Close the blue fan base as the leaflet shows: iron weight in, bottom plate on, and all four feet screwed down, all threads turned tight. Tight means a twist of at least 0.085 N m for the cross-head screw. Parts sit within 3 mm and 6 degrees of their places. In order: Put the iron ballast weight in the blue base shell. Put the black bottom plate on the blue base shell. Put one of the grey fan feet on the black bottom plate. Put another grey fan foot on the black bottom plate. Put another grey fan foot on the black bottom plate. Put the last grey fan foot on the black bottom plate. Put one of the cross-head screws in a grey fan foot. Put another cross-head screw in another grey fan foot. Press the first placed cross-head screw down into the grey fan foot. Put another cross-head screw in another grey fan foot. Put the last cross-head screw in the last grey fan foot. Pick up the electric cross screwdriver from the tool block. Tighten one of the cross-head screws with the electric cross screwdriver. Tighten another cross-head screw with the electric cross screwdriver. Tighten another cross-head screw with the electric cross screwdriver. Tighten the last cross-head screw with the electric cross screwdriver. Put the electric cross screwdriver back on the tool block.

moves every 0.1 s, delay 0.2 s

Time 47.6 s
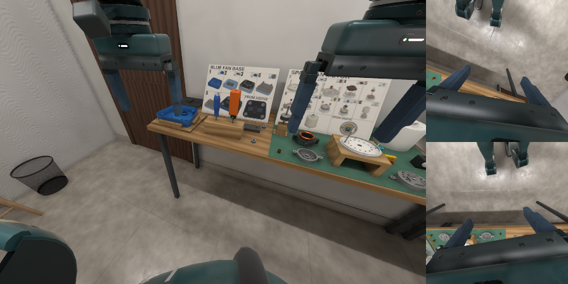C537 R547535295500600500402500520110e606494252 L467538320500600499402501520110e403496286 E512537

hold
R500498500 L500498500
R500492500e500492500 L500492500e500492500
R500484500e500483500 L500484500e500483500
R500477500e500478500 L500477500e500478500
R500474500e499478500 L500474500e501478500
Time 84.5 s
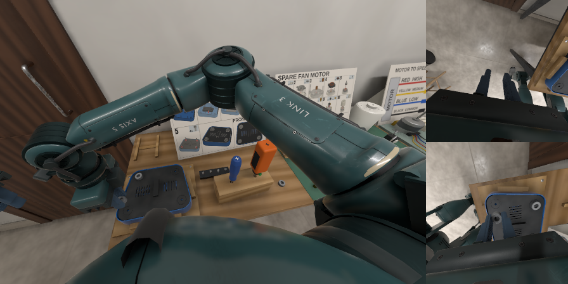C546 R438602288500600500472500596020e506532314 L375597282500600499598500522027e368537209 E481546

R500517500
R500510500
hold
hold
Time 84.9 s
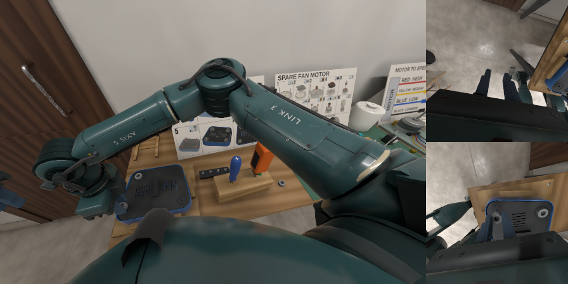C546 R437609287500600500472500596020e504536313 L375597282500600499598500522027e368537209 E481546

hold
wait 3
R500507501
R500513501
R500513500
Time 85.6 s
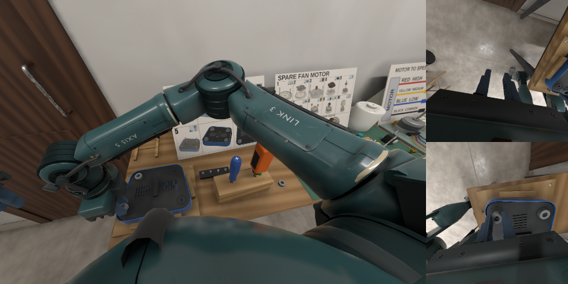C546 R437610287500600500472500596020e504536313 L375597282500600499598500522027e368537209 E481546

R500509500
R500505500
hold
hold
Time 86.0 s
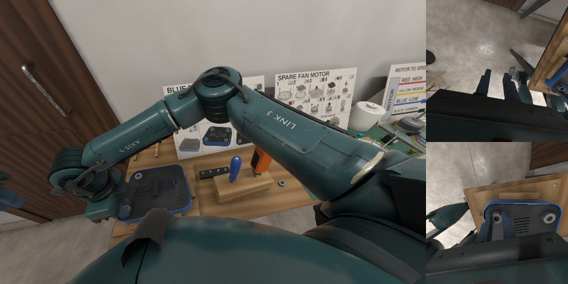C546 R437615287500600500472500596020e504539313 L375597282500600499598500522027e368537209 E481546

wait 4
R500500500500500500512
hold
hold
hold
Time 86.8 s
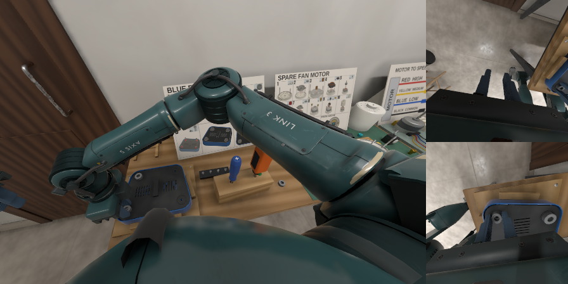C546 R437615287500600500472500596027e504539313 L375597282500600499598500522027e368537209 E481546

R500493500
R500480500
R508472505500500500505
R521472515
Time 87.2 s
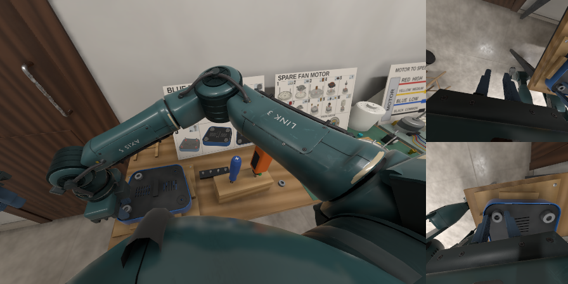C546 R437613287500600500472500596032e504539313 L375597282500600499598500522027e368537209 E481546

R533482523
R541495527
R545504529
R546506530499500499500e546496518
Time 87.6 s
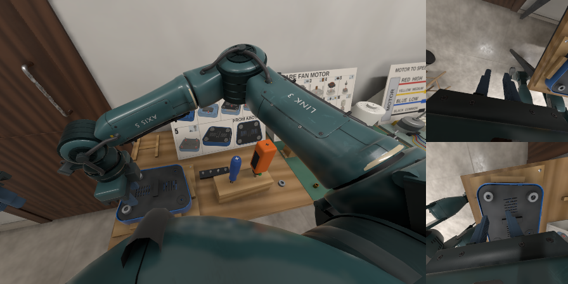C546 R447603294499600500472500596037e513532319 L375597282500600499598500522027e368537209 E481546

R545506531
R545506530
R545507529
R546506529
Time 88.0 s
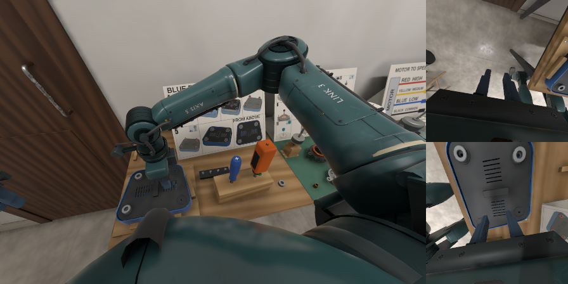C546 R467606308500600500472500596037e534530327 L375597282500600499598500522027e368537209 E481546

R547506529
R546506527
R547507527e547501495
R548506526e546500491
